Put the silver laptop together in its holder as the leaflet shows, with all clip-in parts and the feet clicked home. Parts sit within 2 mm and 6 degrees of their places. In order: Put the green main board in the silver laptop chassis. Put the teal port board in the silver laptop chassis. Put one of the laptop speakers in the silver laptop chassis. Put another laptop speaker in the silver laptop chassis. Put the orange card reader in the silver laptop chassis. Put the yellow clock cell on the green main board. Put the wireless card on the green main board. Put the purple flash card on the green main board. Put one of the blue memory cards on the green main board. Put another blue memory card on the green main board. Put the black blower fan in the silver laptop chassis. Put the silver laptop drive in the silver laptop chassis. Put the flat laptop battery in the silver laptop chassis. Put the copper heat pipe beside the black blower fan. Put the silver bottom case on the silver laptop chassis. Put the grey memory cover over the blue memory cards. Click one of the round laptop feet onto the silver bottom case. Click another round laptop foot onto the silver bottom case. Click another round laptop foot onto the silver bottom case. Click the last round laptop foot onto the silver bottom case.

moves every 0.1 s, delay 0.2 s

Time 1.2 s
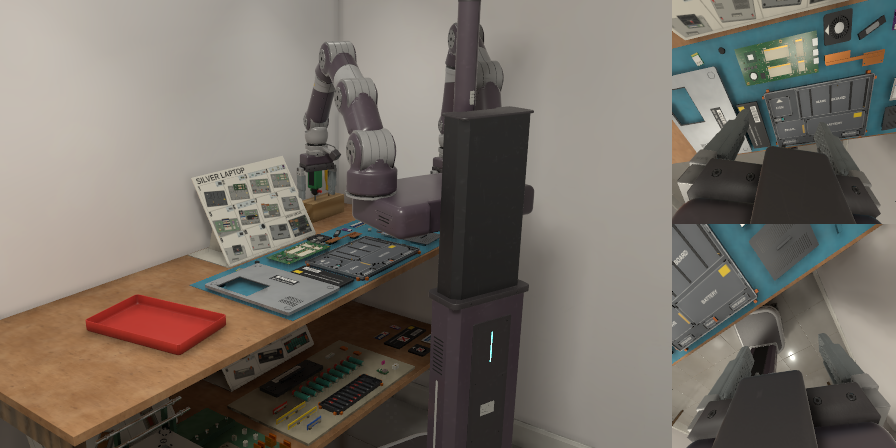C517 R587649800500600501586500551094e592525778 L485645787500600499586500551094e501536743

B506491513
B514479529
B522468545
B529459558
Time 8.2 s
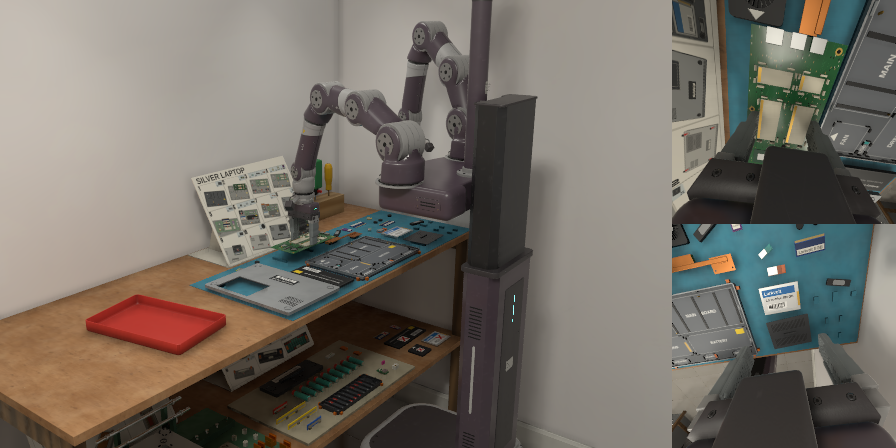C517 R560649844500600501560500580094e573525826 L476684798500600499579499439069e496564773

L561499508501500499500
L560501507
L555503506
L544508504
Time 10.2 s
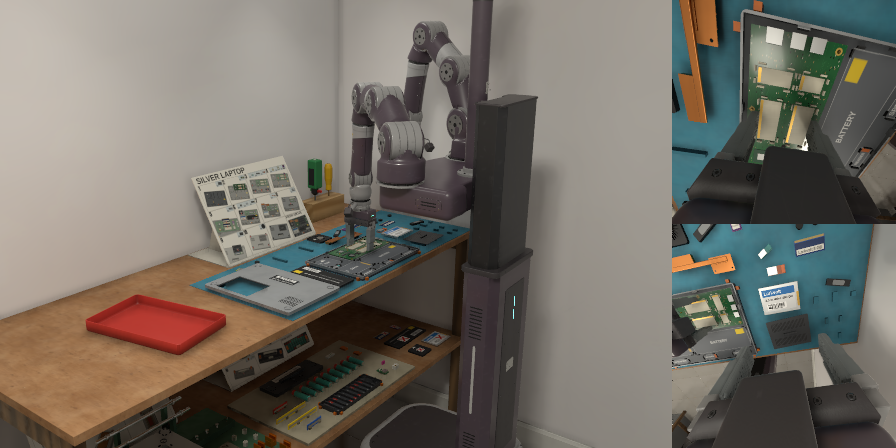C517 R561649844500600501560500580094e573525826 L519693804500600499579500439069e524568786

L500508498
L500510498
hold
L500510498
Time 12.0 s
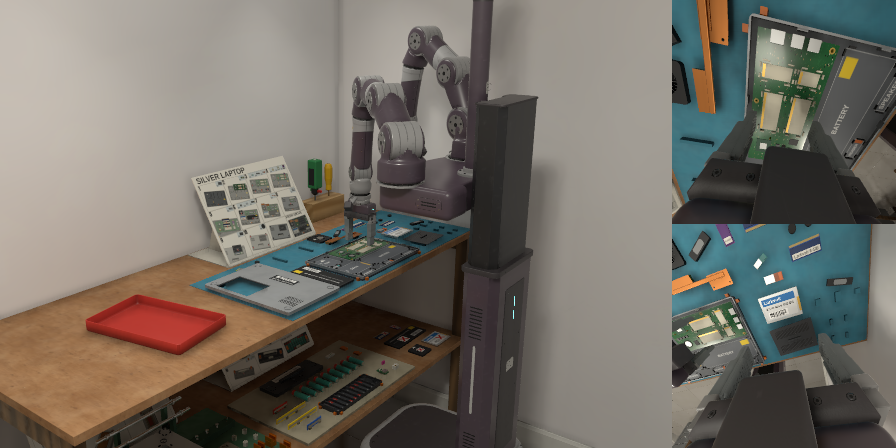C517 R556654847500600500573500568094e568531830 L518686803500600500581500441075e523561784

R463536520501535500469 L447494469500472500500
R463537520501535501500 L445497467500471500500
R467535518501532501500 L446499467499470500500
R472531516501528501500 L446499467499470500500
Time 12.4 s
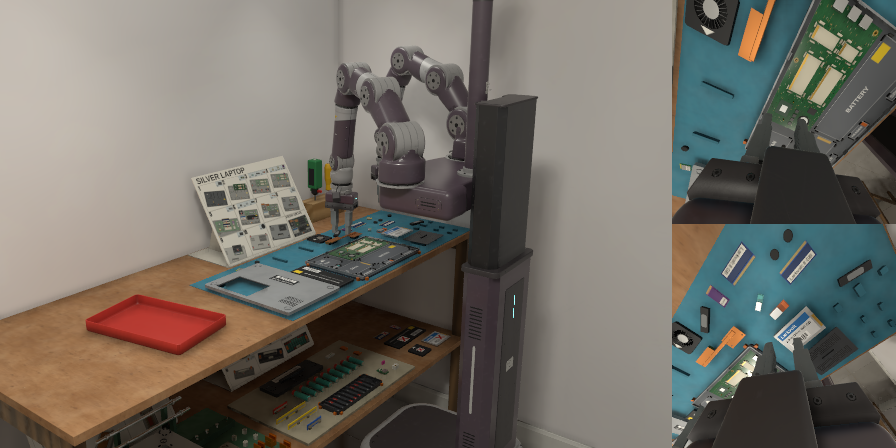C517 R540669856501600499597499524023e556547838 L501677794500600501595500468034e511552775

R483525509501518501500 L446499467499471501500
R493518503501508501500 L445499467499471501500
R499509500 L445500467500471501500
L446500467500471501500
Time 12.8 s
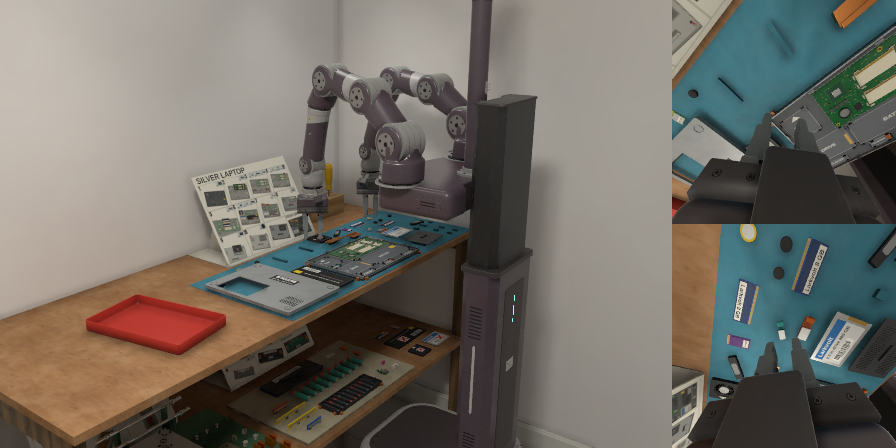C517 R529683862501600499599499486023e549562842 L479677781500600500600499509034e495553764

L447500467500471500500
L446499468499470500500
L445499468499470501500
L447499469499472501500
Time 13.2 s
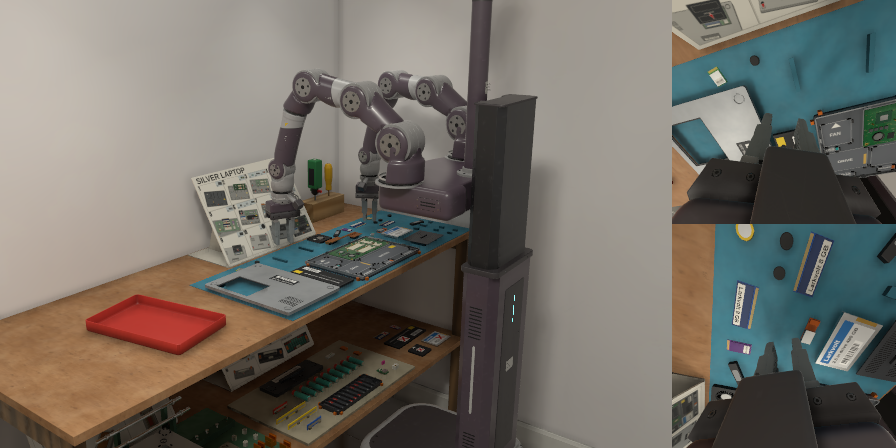C517 R528685862500600500599500484023e548564842 L457677768500600501587499548034e482556752

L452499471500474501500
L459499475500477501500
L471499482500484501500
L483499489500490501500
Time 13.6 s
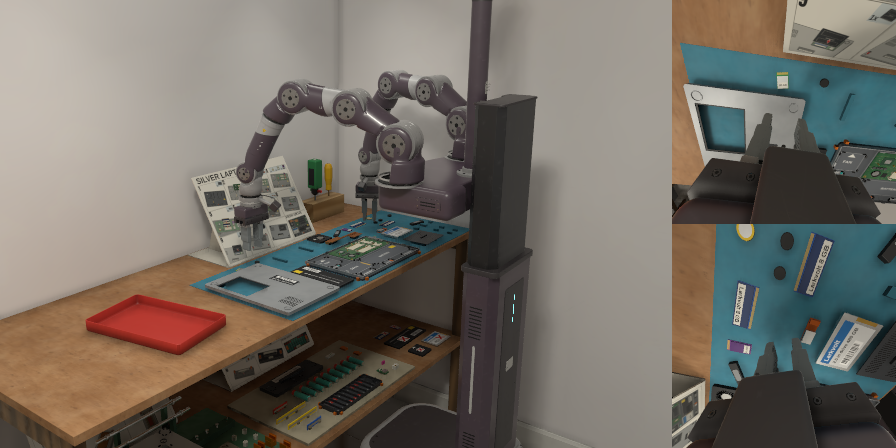C517 R528685862500600500599500484023e548564842 L436677756501600500562499579034e473562741

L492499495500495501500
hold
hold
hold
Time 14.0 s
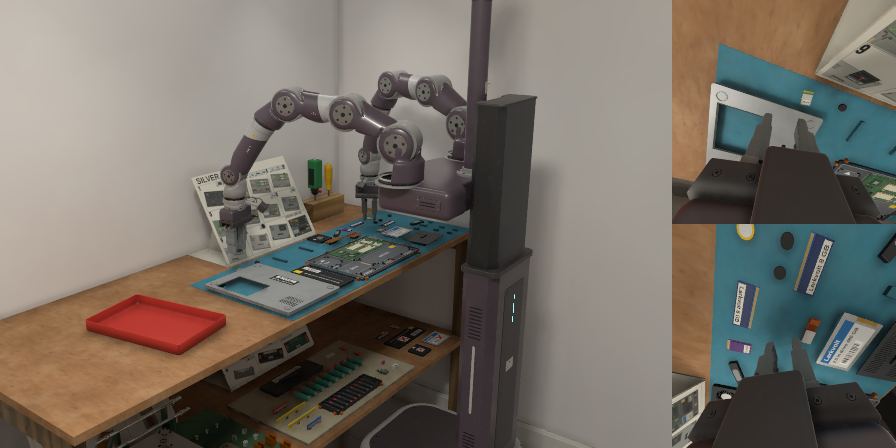C517 R528685862500600500599500484023e548564842 L427677751500600500547500588034e470565737

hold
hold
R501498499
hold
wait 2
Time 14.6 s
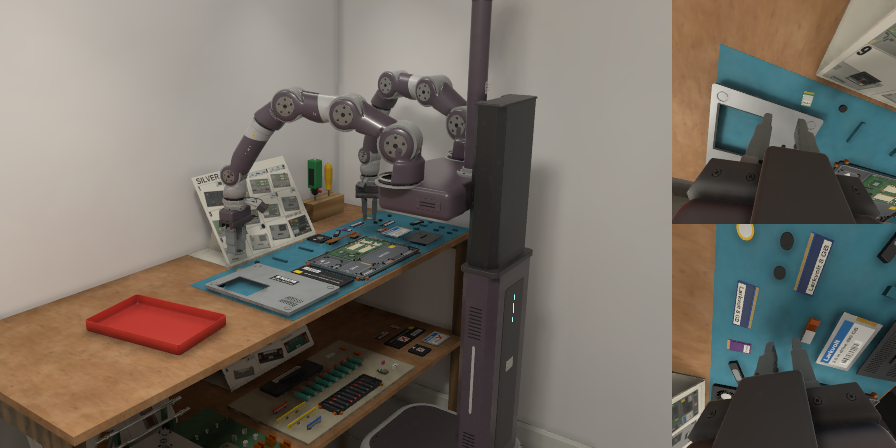C517 R528685862500600500599500484023e548564842 L427677751500600500547500588034e470566737

R501492500500499500500
R503486501500497500500
R510489502500487500500
R517496504500476500500 L502499500
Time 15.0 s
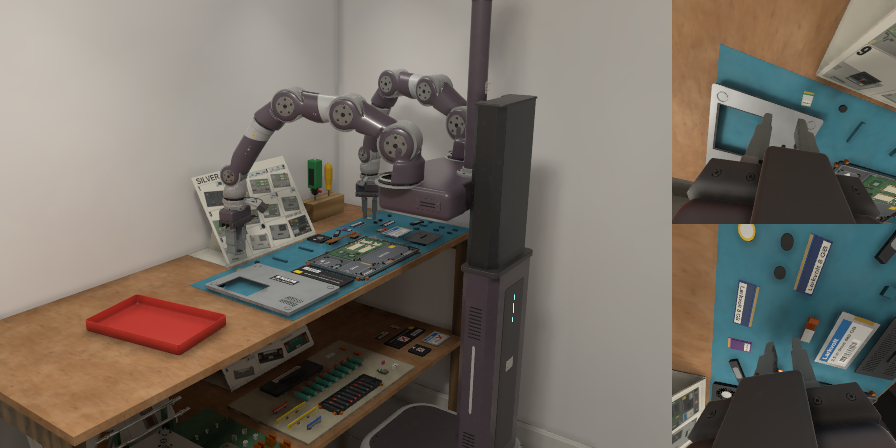C517 R528683862500600500599500485023e548563842 L426677751500600500547500588034e470566737

R521499505500470500500
R522499506500469500500
R522499505500468500500
R521499506500468500500
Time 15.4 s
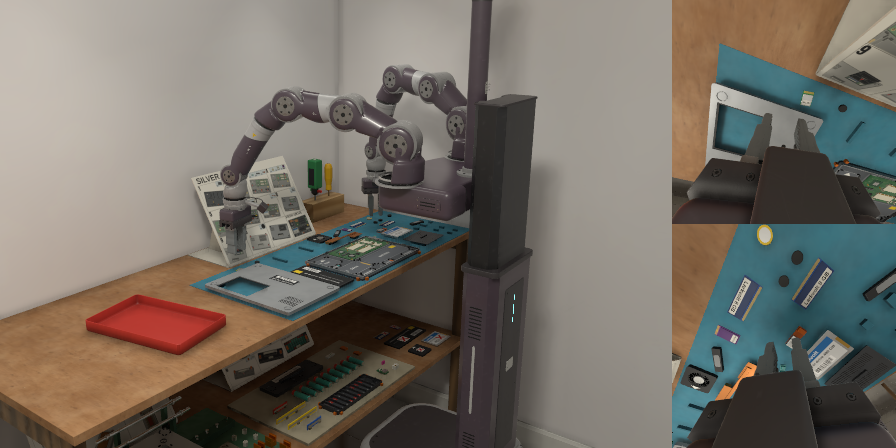C517 R535681864500600500598500519023e552560843 L427677751500600500547500588034e470565737

R522499505500468500500
R522500505500469500500
R519503504500472500500
R516506504500477500500
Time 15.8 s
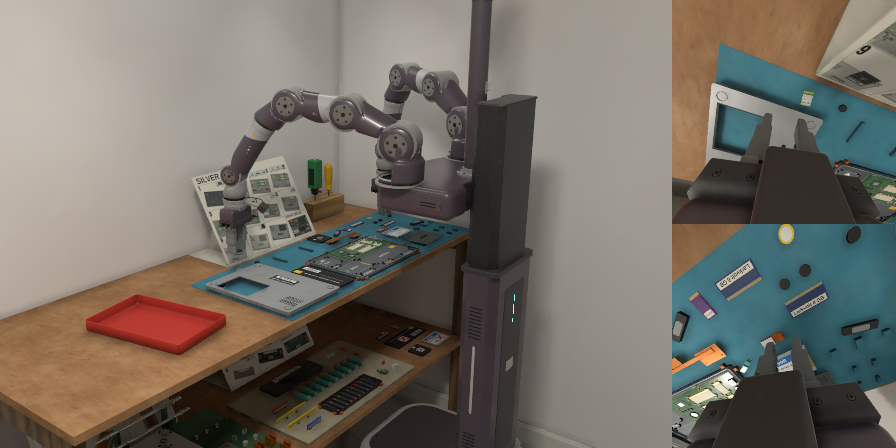C517 R544681867500600500579500561023e557559847 L427677751500600500547500588034e470566737

R510509502500486500500
R504510500500494500500
R501507499
hold
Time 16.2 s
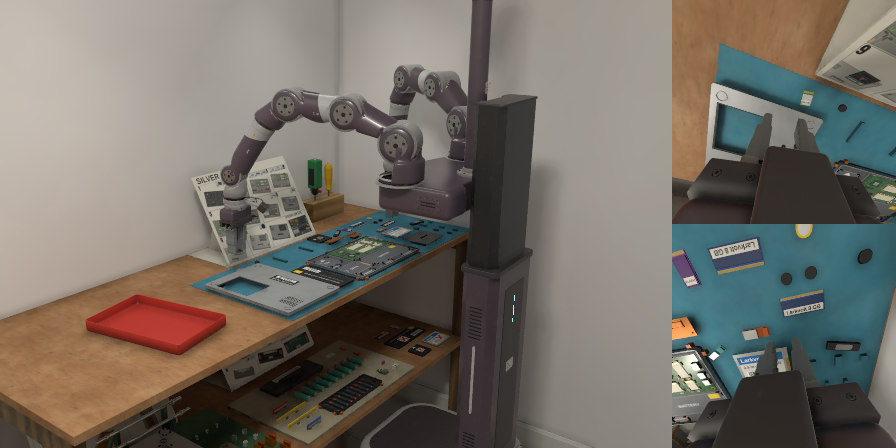C517 R549684868500600500560500580023e561560850 L427677751500600500547500588034e470566737

hold
hold
R501505499500500500496
R501511498
R500513498
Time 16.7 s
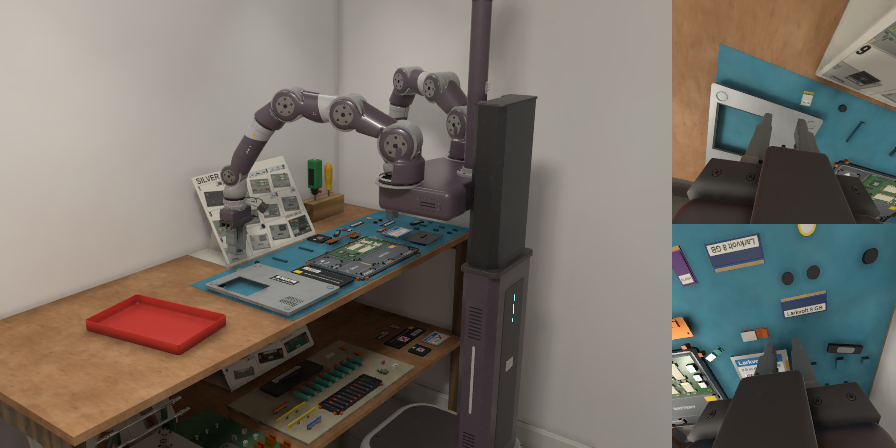C517 R549686868500600500559500580023e561562850 L427677751500600500547500588034e470566737

R500511498
hold
R501501499
hold
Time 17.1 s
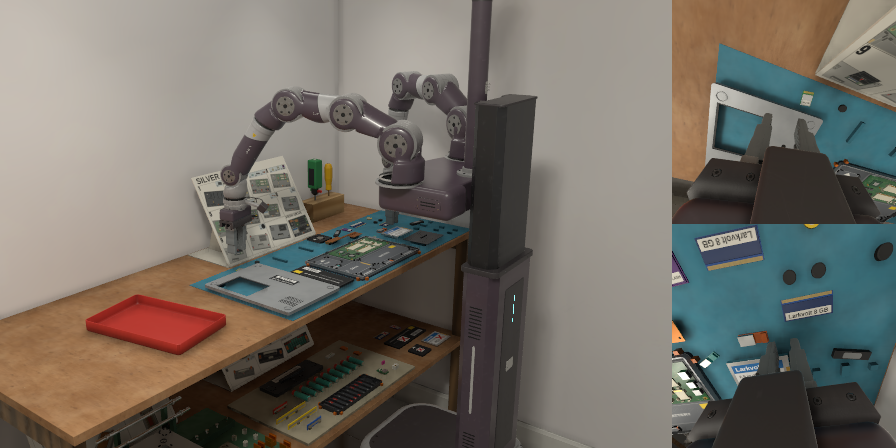C517 R549691868500600500559500580019e560566851 L427677751500600500547500588034e470566737

hold
R501501499
R501502499
R501504499
R500505500
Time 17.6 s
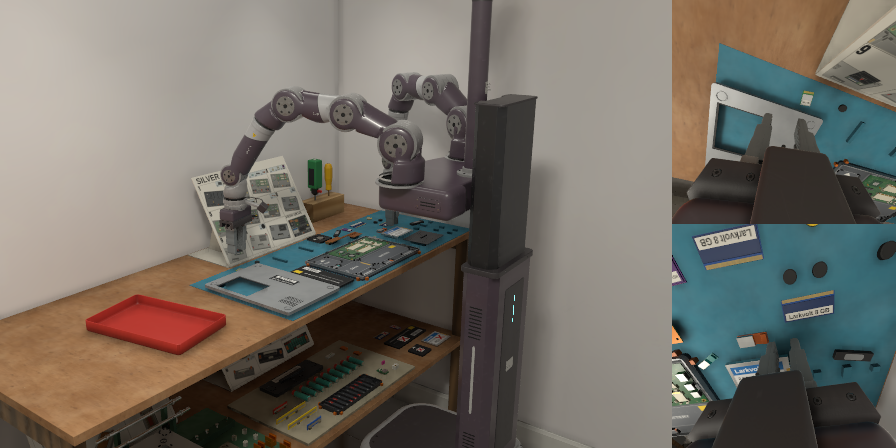C517 R549691868500600500559500580019e560567851 L427677751500600500547500588034e470566737

R500505500
R500505500
R501504499
hold
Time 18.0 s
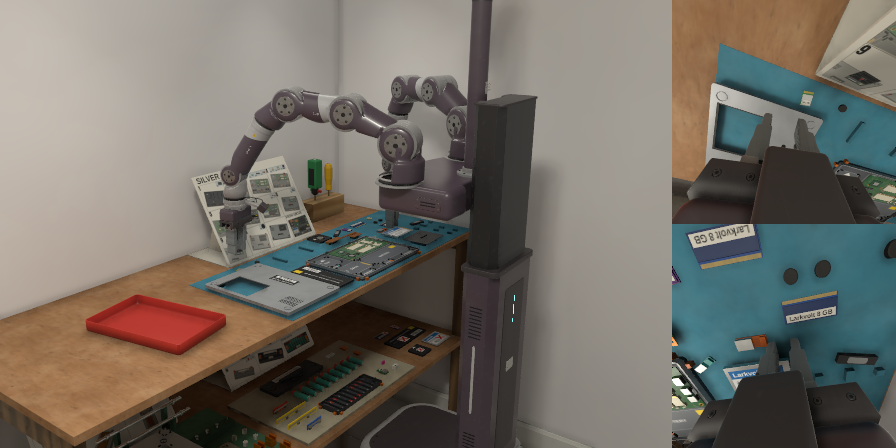C517 R549694868500600500559500580019e559569852 L427677751500600500547500588034e470566737

hold
hold
R501499500500500500481
hold
hold
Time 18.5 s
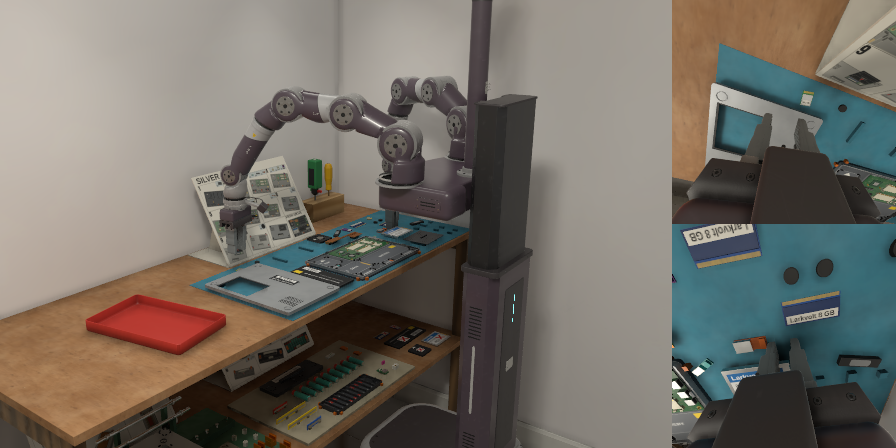C517 R549695867500600500559500580019e559570852 L427677751500600500547500588034e470566737

hold
R500495499
R500487499
R504485504
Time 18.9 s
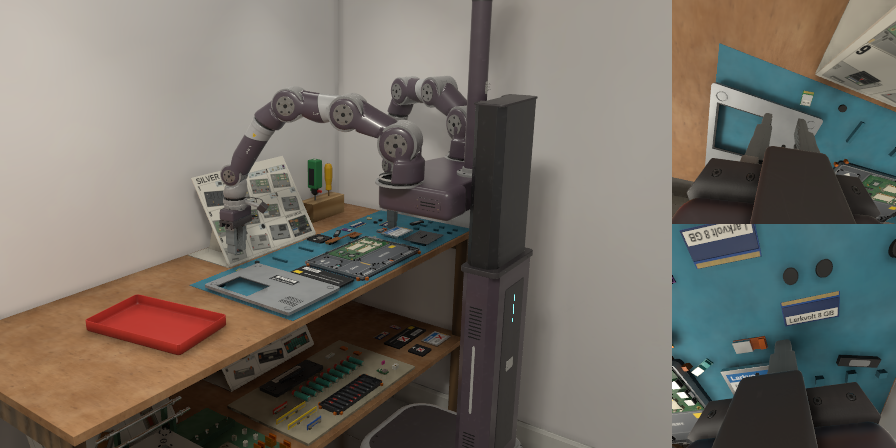C517 R549695868500600500559500580000e559570852 L427677751500600500547500588034e470566737

R511489514
R514497516
R511505513
R506510506
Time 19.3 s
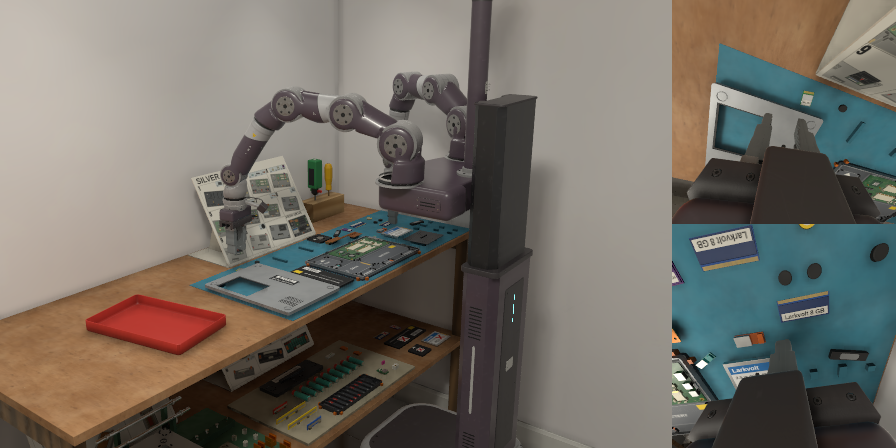C517 R551690870500600500559500580000e562566852 L427677751500600500547500588034e470566737

R502511502
R501508500
R501503499
hold
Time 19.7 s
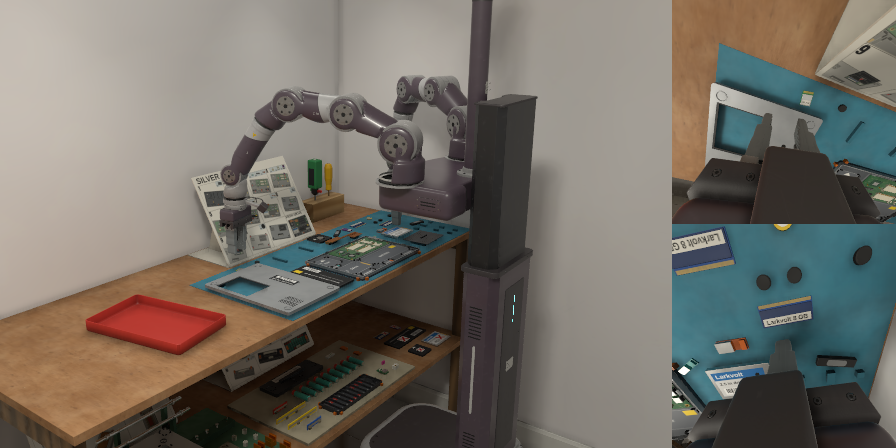C517 R554694874500600500559500581000e564570855 L427677751500600500547500588034e470566737

hold
R501490499
R499479498500502500500
R495470491500509500500
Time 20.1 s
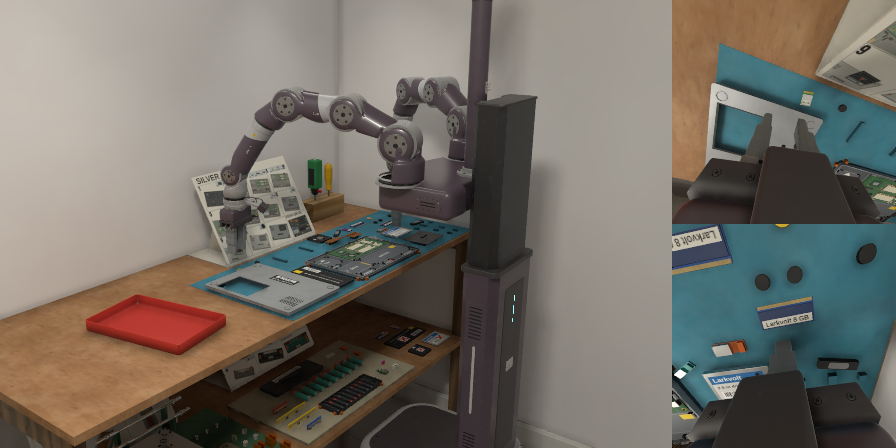C517 R554695874500600500559500580000e564571855 L427677751500600500547500588034e470566737

R489467483500517500523
R483477474500525500500
R480489468500531500500
R478497466500534500500
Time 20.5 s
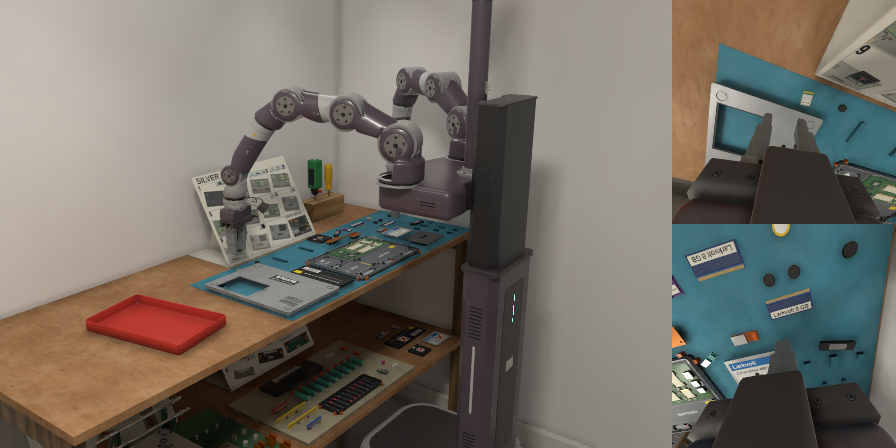C517 R551684870500600500569500572004e563561851 L427677751500600500547500588034e470566737

R477499465500535500500
R477499464499535500500
R478500465500535500500
R480501468500532500500
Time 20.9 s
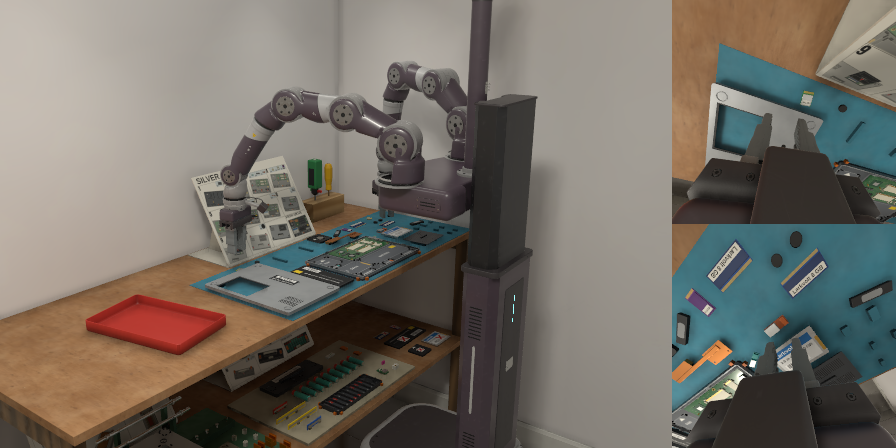C517 R542681857500600501594500534023e554557842 L427677751500600500547500588034e470566737

R483504473500527500500
R490508483500517501500
R496511492500508501500
R500508497 L501499500
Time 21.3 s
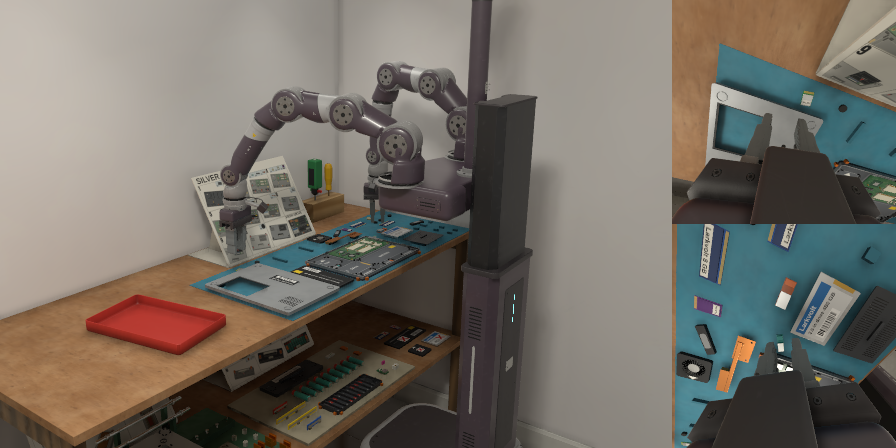C517 R534682844501600501599499490023e546557833 L427677751500600500547500588034e470566737

hold
hold
hold
R500505500500500500494
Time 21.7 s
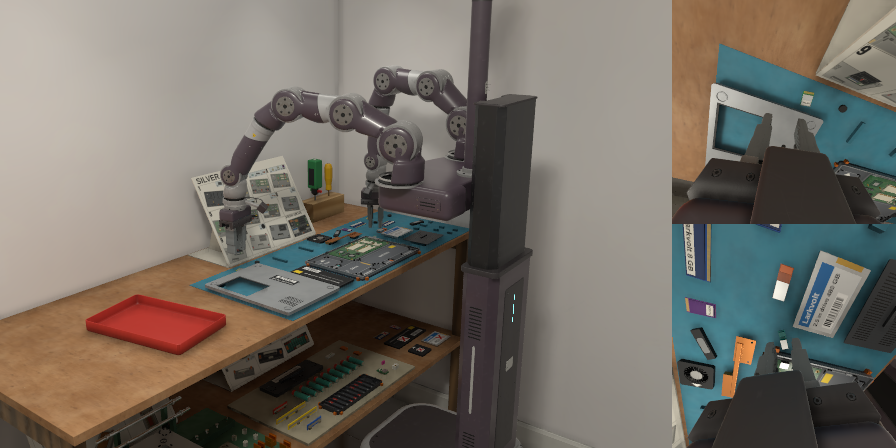C517 R532685842500600500598500482023e544560832 L427677751500600500547500588034e470566737

R500512500
R501516500
R501517500
R501514500
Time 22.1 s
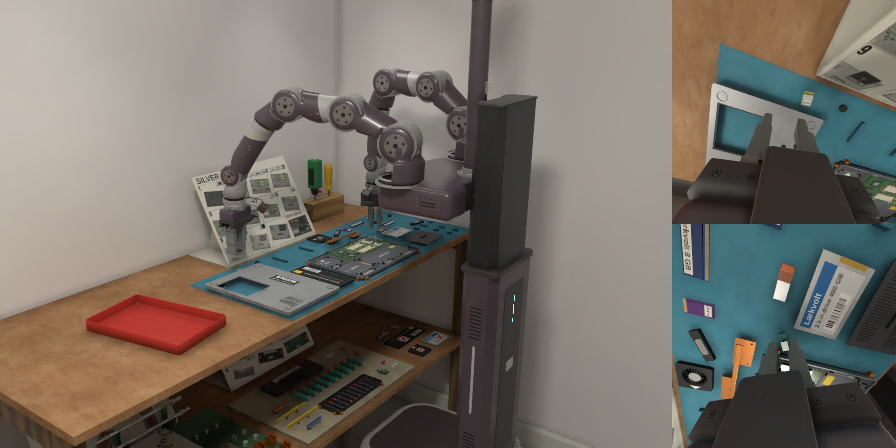C517 R532688842500600500598500483017e543562833 L427677751500600500547500588034e470566737

R501510499
hold
R501501500
hold
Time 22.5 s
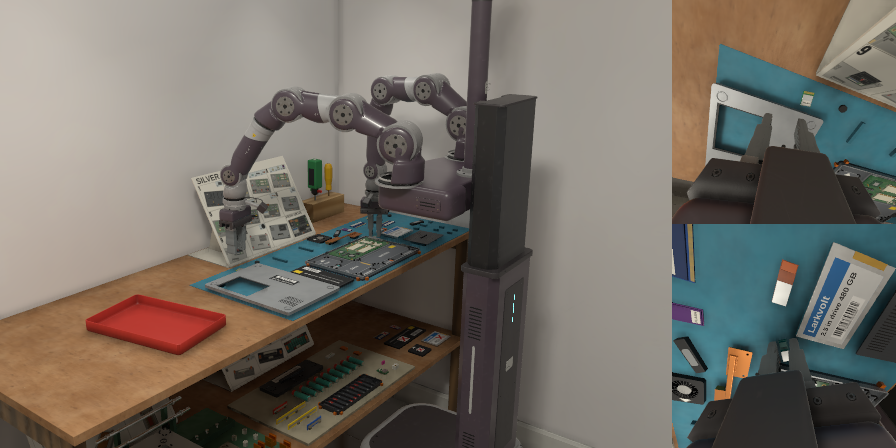C517 R532694842500600500598500482017e542568834 L427677751500600500547500588034e470566737

hold
R501499500500500500483
hold
hold
hold
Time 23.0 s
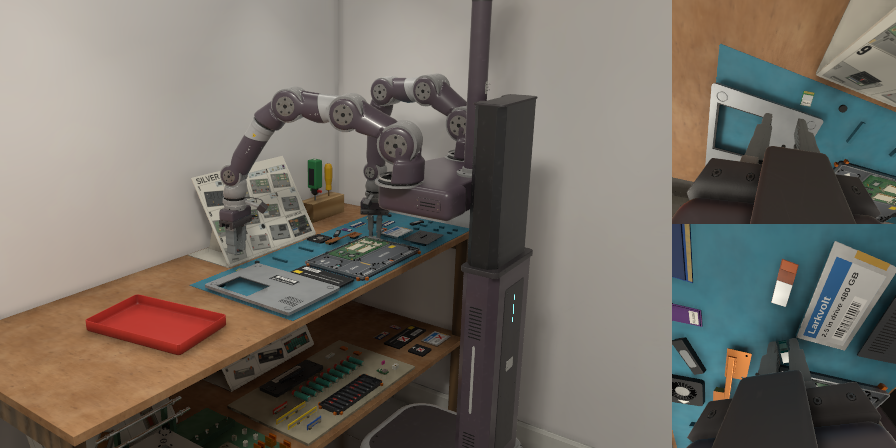C517 R532694842500600500598500483015e542568834 L427677751500600500547500588034e470566737

R501498499
R501489499
R500478497
R494471485500502500500
R488470470500505500500
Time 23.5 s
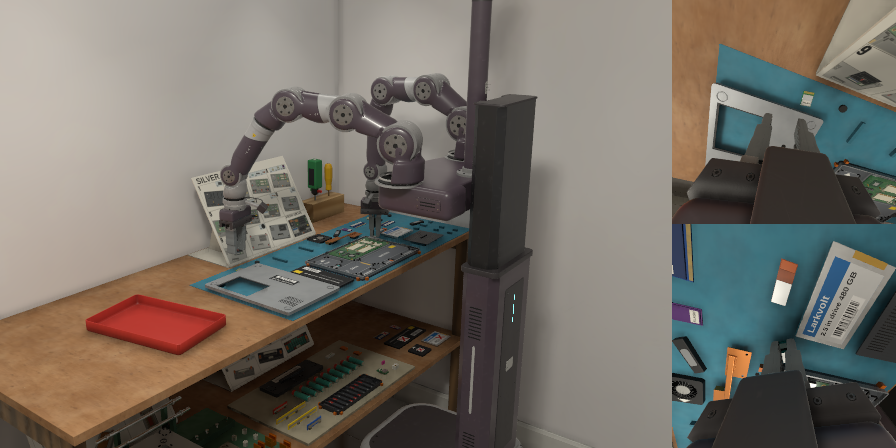C517 R532693842500600500598500483010e542567834 L427677751500600500547500588034e470566737

R482479455500508500500
R477490445499510500500
R475497441499511500500
R475499441500511500500
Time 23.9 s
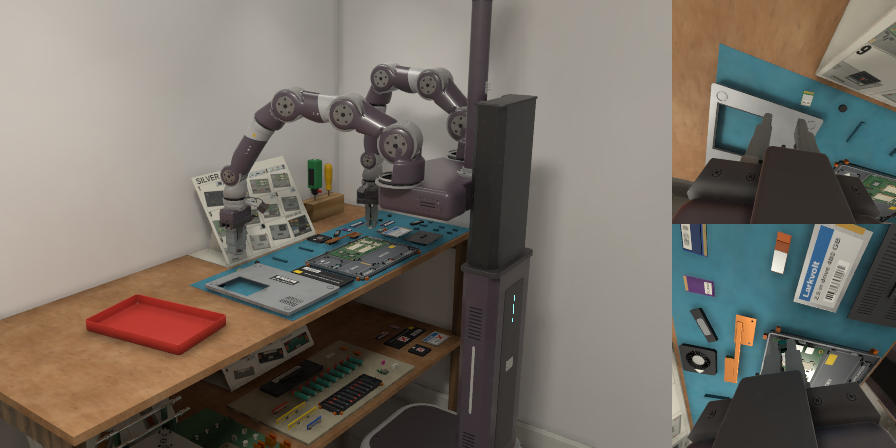C517 R528682831500600501597500476010e540556823 L427677751500600500547500588034e470566737

R475500441500511500500
R475500441500511500500
R476500439499511500500
R475500440499511501500
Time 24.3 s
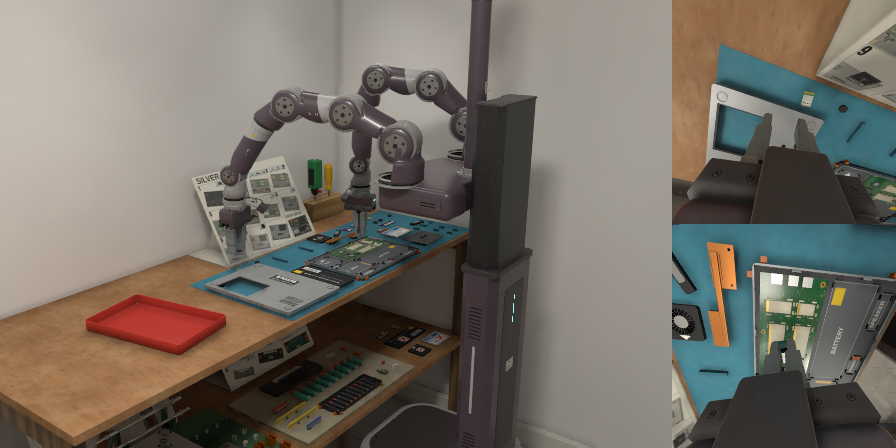C517 R517681806500600501592500462010e532556803 L426677751500600500547500588034e470566737

R475500441499511501500
R476501443499511501500
R480505451499509501500
R485509462499507500500
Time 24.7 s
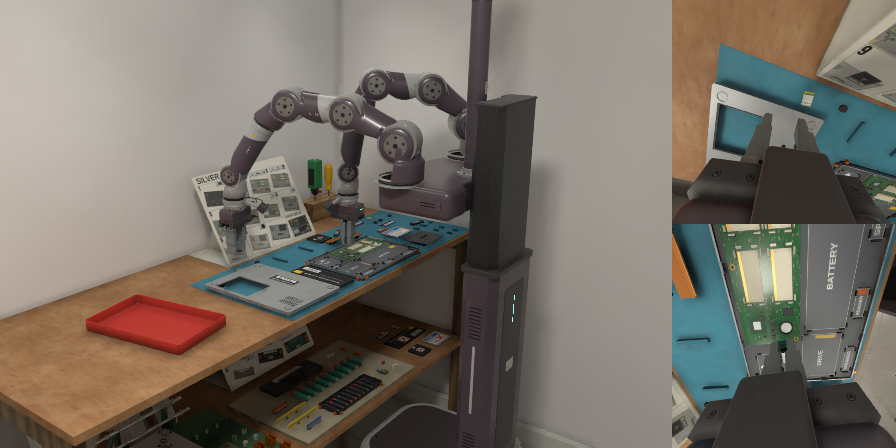C517 R506681782500600501585500448010e529558783 L427677751500600500547500588034e470566737

R491513478499504500500
R497515491
R500512498500501501500
R501508500
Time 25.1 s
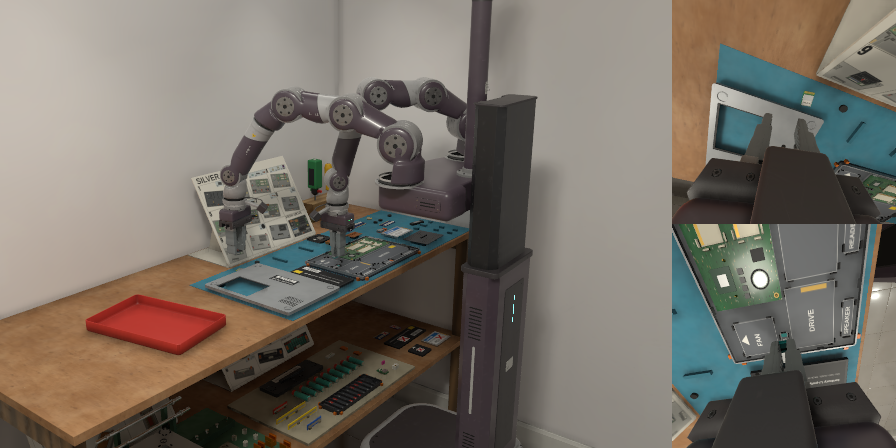C517 R500685766501600500579499439010e528564772 L427677751500600500547500588034e470566737

R501504500
hold
hold
hold
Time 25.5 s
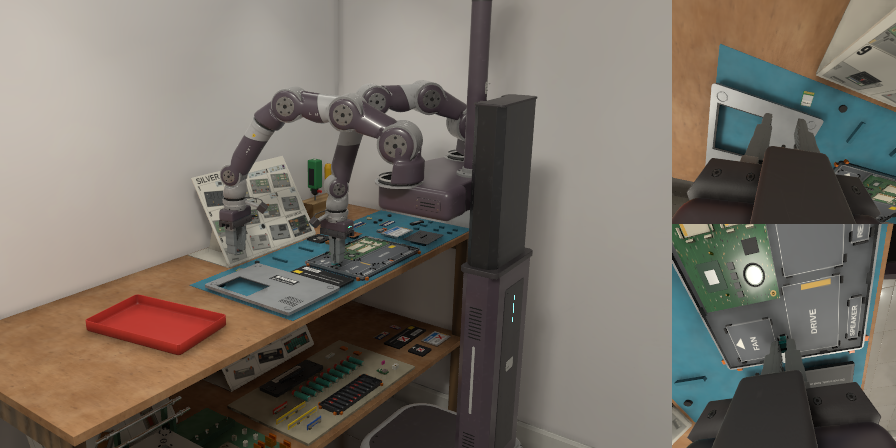C517 R499689765500600500579500438010e527568771 L427677751500600500547500588034e470566737

hold
hold
R502499501
hold
hold
R501499501
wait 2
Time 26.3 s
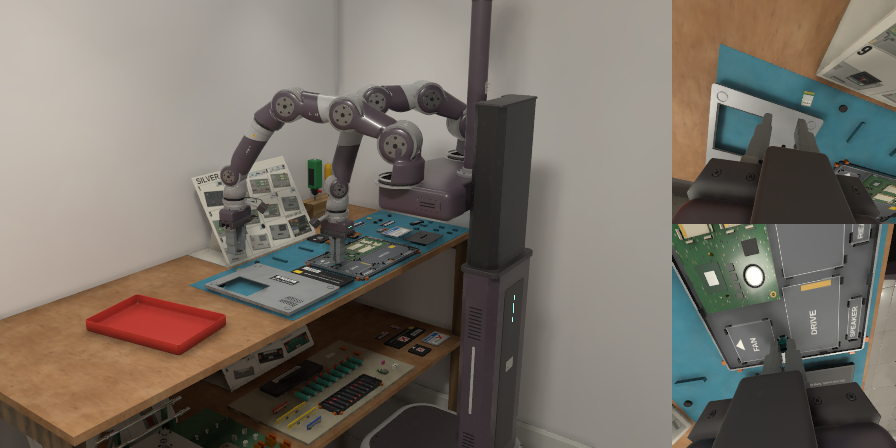C517 R500689765500600500579500439010e527568772 L427677751500600500547500588034e470566737

R501502500
R502505499
R502506500
R501504500
